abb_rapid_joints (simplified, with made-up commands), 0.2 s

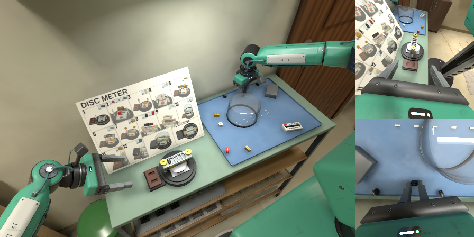R joints 94 50 -108 85 -86 75 -152, 651 -356 25, 0 0 -100, -12 99 0, 19. L joints 94 79 -101 112 -38 62 -79, 476 281 158, -6 -82 -57, -100 8 0, 88. Torso joints 599. Base. Camera 109 242 763, 59 -26 -76, -48 -87 -7
T_ROB_R: MoveAbsJ [93.9,49.8,-108.5,85.3,-86.1,74.7,-152.2], v10, fine, tool0;
T_ROB_R: g_MoveTo 18.7;
T_ROB_L: MoveAbsJ [94.0,78.6,-100.8,112.3,-37.8,62.2,-78.5], v10, fine, tool0;
T_ROB_L: g_MoveTo 87.8;
Set_torso [599.2];
Set_base [0.0,0.0,0.0];

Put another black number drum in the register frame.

T_ROB_R: MoveAbsJ [94.3,49.9,-108.3,85.5,-85.9,75.1,-152.2], v20, fine, tool0;
T_ROB_R: g_MoveTo 14.1;
